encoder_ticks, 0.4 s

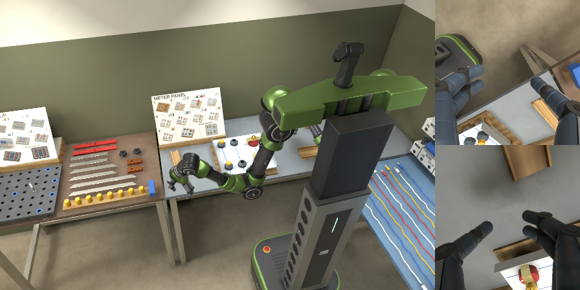R joints -23 5 119 -25 -92 -145, 493 -97 143, -1 1 -100, -94 35 1, 40, tips 0 -29 145, 12 28 146, -12 28 146. L joints 86 8 126 24 -100 153, 152 635 200, 0 0 -100, 67 74 0, 64, tips 0 41 145, 12 -40 146, -12 -40 146. Torso joints 658. Base. Camera -859 701 1423, 71 -18 -68, -25 -97 -2
1790,2105,3398,1761,998,397,40,0,-29,145,12,28,146,-12,28,146,3030,2139,3483,2320,911,3788,64,0,41,145,12,-40,146,-12,-40,146,658,0,0,2048

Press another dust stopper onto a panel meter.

2013,2054,3456,1776,1008,365,40,0,-29,145,12,28,146,-12,28,146,3029,2139,3482,2319,912,3788,64,0,41,145,12,-40,147,-12,-40,146,658,0,0,2048
